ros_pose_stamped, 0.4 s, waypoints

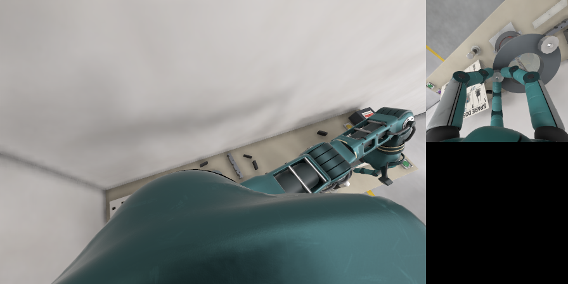R 104 -602 1101, 0 0 -100, 93 37 0, 17, tips 0 -16 151, 15 8 151, -15 9 152. Base. Head -20 62. Camera 91 -24 1700, 44 -16 -88, -34 -94 0
pose: {position: {x: 0.1040, y: -0.6016, z: 1.1010}, orientation: {x: -0.560, y: -0.828, z: 0.001, w: 0.002}}
gripper: {position: 0.0172}
thumb: {thumb_x: 0.0000, thumb_y: -0.0160, thumb_z: 0.1514}
index: {index_x: 0.0147, index_y: 0.0085, index_z: 0.1513}
middle: {middle_x: -0.0153, middle_y: 0.0088, middle_z: 0.1520}
base: {forward: 0.0000, left: 0.0000, turn_left: 0.000}
head: {pan: -0.349, tilt: 1.081}

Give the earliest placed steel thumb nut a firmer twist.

pose: {position: {x: 0.1037, y: -0.6004, z: 1.1029}, orientation: {x: -0.564, y: -0.826, z: 0.001, w: 0.002}}
gripper: {position: 0.0152}
thumb: {thumb_x: 0.0000, thumb_y: -0.0171, thumb_z: 0.1515}
index: {index_x: 0.0153, index_y: 0.0085, index_z: 0.1519}
middle: {middle_x: -0.0155, middle_y: 0.0089, middle_z: 0.1521}
base: {forward: 0.0000, left: 0.0000, turn_left: -0.001}
